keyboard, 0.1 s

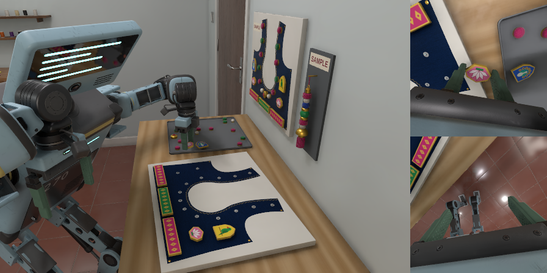R -294 371 502, 0 100 0, -36 0 -93, 110. L -74 511 1009, 0 100 0, 34 0 94, 48. Base. Camera 590, -1 43 90, 100 1 0

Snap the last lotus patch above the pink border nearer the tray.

L> a6 s23 q5 x10
